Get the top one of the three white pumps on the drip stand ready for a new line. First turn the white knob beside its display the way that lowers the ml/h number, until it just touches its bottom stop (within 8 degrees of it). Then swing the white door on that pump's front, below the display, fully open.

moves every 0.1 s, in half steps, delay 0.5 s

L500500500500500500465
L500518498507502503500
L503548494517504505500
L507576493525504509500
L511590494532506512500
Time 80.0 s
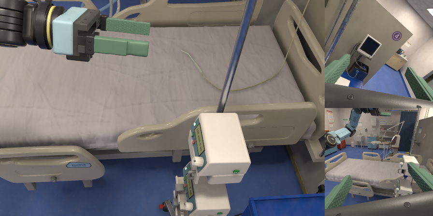C551 R510626234475507596593474526110e472671159 L498579349600508497501459409110e395618388

L514600492536508513500
L516602493534508513500
L518602493534506513500
L520604494536506513500
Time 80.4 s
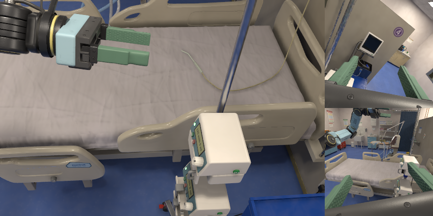C551 R510626234475507596593474526110e472671159 L498586348599511497500467406075e396622389

L523606494536506513500
L527606495534506513500
L529606495534506513500
L532608494536508513500
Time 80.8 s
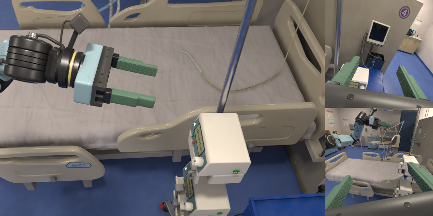C551 R510626234475507596593474526110e472671159 L501607347598521496497492400075e403639389

L533604496534508513500
L535598499532506512500e528528493
L533590496529504510500e538560485
L530582493525506509500e532560482
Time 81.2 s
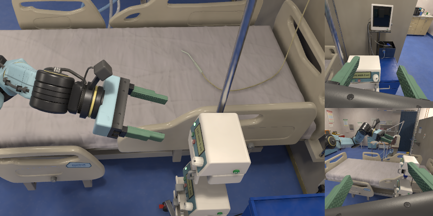C551 R510626234475507596593474526110e472671159 L507630346595531499493518402075e403648388

L525566497521504508500e525536486
L519548498515502507500e520514494
L512530500509502504500e511502498
L506514501
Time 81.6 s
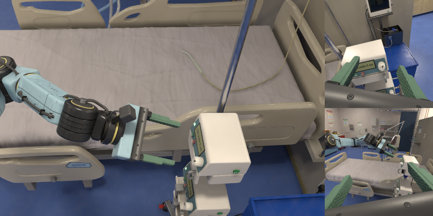C551 R510626234475507596593474526110e472671159 L514652345592540503485541410075e405648388

hold
hold
hold
L502500500500500500462
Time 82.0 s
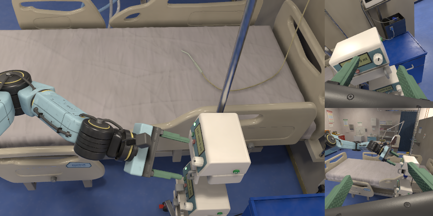C551 R510626234475507596593474526110e472671159 L519664345590544507481552417075e411656385

L512506502501500494500
L524514505500498490500
L527518507500498490500e508520491
L527514507500498490500e509508496
L526510505502500492500e511506496
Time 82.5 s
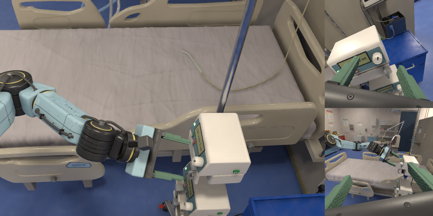C551 R510626234475507596593474526110e472671159 L520665345590544507481553417075e412656385

L522510502501500494500
L518508501
L514506501
hold
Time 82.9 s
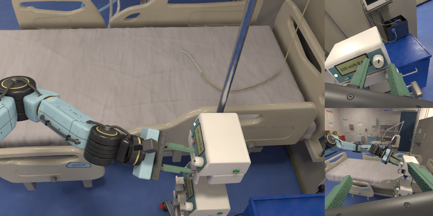C551 R510626234475507596593474526110e472671159 L525668346592538508485554417037e413660383

hold
hold
L500500500500500500482
hold
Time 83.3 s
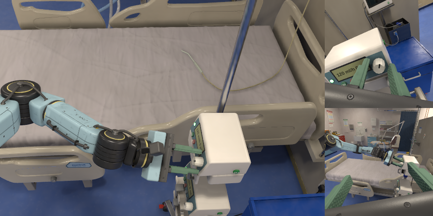C551 R510626234475507596593474526110e472671159 L529670347594534508487555418037e415662382

hold
L500500502
hold
L500500502500500500494
L500500502488496498500
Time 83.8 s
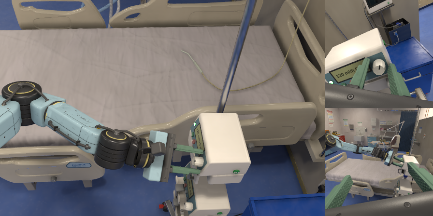C551 R510626234475507596593474526110e472671159 L530670347594534508487555418034e416663382

L500500502466488498500
L500500502442478495500
L500500500424472494500e498548477
L500500500416468494500
L500498500414468494500e502564460
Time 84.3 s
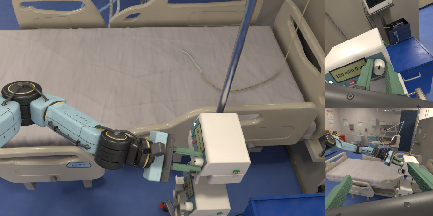C551 R510626234475507596593474526110e472671159 L530670347594534508487555417024e416663382

L500498500426472494500
L500498500448480496500
L500498500464486497500
L500498500470488498500
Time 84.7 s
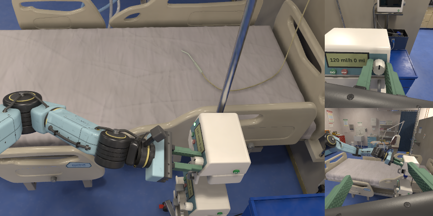C551 R510626234475507596593474526110e472672159 L530670347594534508504512401024e415669379

L502498500472488497500
L502498500472488497500
L502498500472488497500e507528473
L502498500472488497500
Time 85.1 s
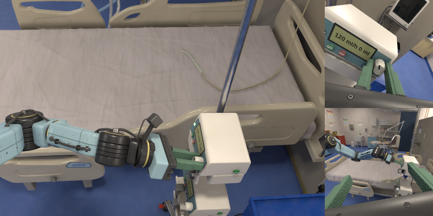C551 R510626234475507596593474526110e472671159 L530670347594534508521464409024e415680372

L502498500472488499500
L502498500472488499500
L502498498472488497500
L502498498472488497500
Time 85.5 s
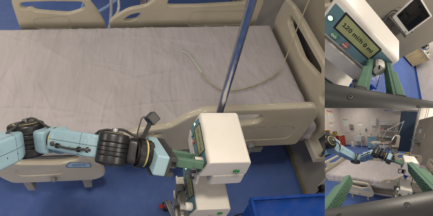C551 R510626234475507596593474526110e472671159 L530670347594534508527445421024e416684368

L502496498462484497500e511528461
L502496498446480496500
L502496498448480496500
L502496498468486498500
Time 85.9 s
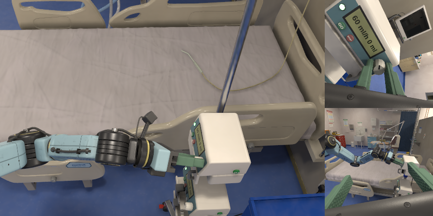C551 R510626234475507596593474526110e472671159 L530670347594534508531429437024e417689363

L502496498482492499500e511514476
L502496498488496498500
L502496498490496498500
L502496498490496498500
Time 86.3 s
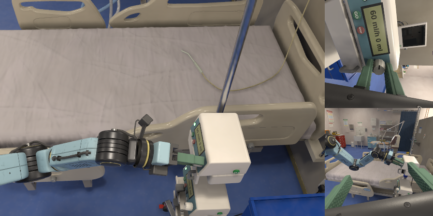C551 R510626234475507596593474526110e472671159 L529670347594534508535412468024e418695355

L502496498488496498500
L502496498488496498500
L502496498490496498500
L502496498494498499500
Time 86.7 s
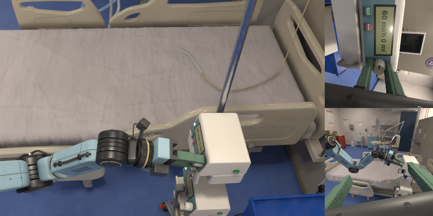C551 R510626234475507596593474526110e472671159 L529670347594534508535408483024e420699350

L502496498496498499500
L500500500502500500500
hold
hold
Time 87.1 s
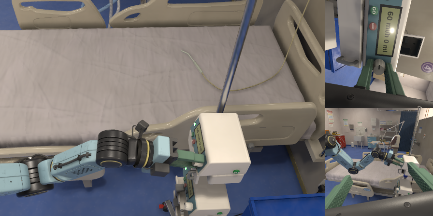C551 R510626234475507596593474526110e472671159 L529670347594534508535407492024e421700347

hold
hold
L500500500500500500514
hold
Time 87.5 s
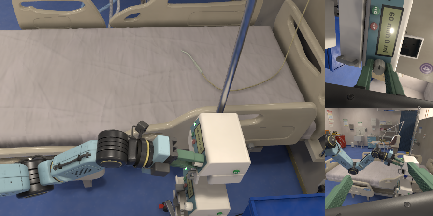C551 R510626234475507596593474526110e472671159 L529670347594534508535406494024e421700347

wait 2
L498500500
L496498499
L488494498506502503500
L478490496516506511500
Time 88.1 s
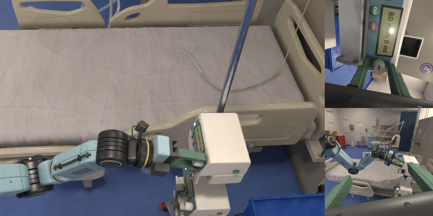C551 R510626234475507596593474526110e472671159 L529670347594534508535406494038e421700347

L476488495523510517500
L482492499525514517500
L486496499527516517500
L486502497527516519500
L486502497527518519500e508470532
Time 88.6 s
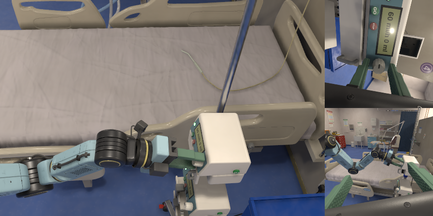C551 R510626234475507596593474526110e472671159 L528670347593535508536407492038e420700348

L486506497525518517500
L488510500525518517500
L488514500525520517500
L488516500526520515500
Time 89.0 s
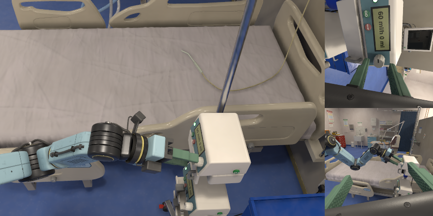C551 R510626234475507596593474526110e472671159 L524668346589545507545415471038e421693357

L488520498526520515500
L490524498526520515500
L492526498524522513500
L492526498524522513500
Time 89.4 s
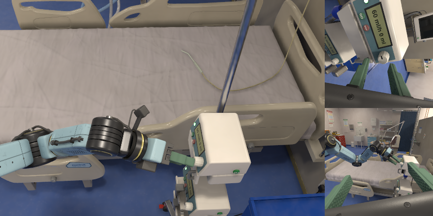C551 R510626234475507596593474526110e472671159 L521669346583556506551430450038e422687364

L494526499526524513500
L496524499524524513500
L498522500524524511500e502488509
L500522500524524511500
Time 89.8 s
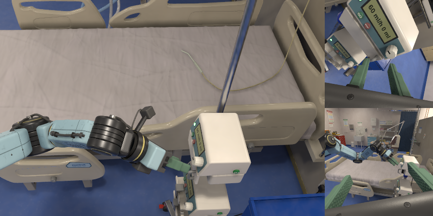C551 R510626234475507596593474526110e472671159 L519674345577564506549448430038e421681369

L504520501523524508500
L508518502523524508500
L512518500523524508500
L516516501519524508500
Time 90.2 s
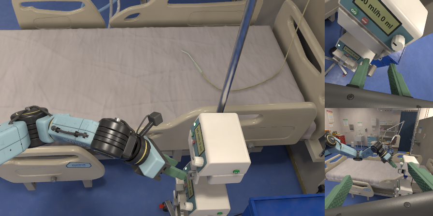C551 R510626234475507596593474526110e472671159 L518679345571570505539467414038e420676373

L520516502515520505500
L522514502511514504500
L522510500508508502500
L518508499504504501500
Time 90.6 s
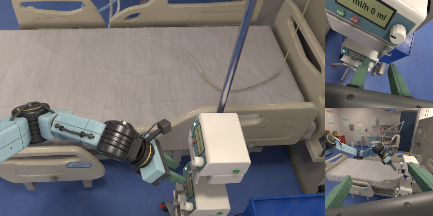C551 R510626234475507596593474526110e472672159 L518684345567574506525485404038e422674374

hold
hold
hold
L500500502500500500470
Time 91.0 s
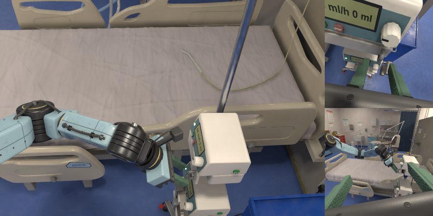C551 R510626234475507596593474526110e472672159 L522687346564577506511498401038e425672374

L500500500
L500500500
hold
hold
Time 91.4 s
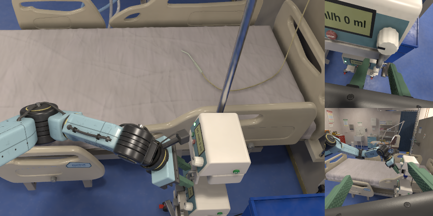C551 R510626234475507596593474526110e472672159 L525688346564577506509500400038e427673373

L500500498500500500497
hold
hold
L494500501500502500500
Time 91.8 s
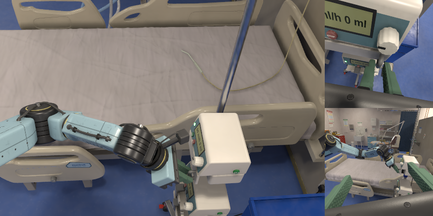C551 R510626234475507596593474526110e472672159 L525688346564577506509500400009e427672373

L484500501500504500500
L468500506500508500500
L449500511500512500500
L441500519500512500500e434472534
L442500526500514500500e428458537
